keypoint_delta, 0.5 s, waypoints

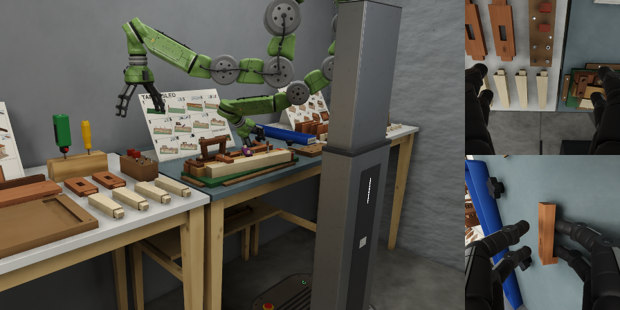R 128 406 1670, 59 68 44, -55 73 -40, 30, tips 18 -23 147, 18 23 146, -18 23 146, -18 -23 146. L -309 192 1222, 0 100 0, 73 0 69, 126, tips 18 74 147, 18 -74 147, -18 -74 147, -18 74 147. Base. Camera 436, 0 27 96, 100 -1 0

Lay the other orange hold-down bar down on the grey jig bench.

R487497490503496503498503499t500500500i500505501m500502500r500500500 L500500500500500500500500500 B500500500
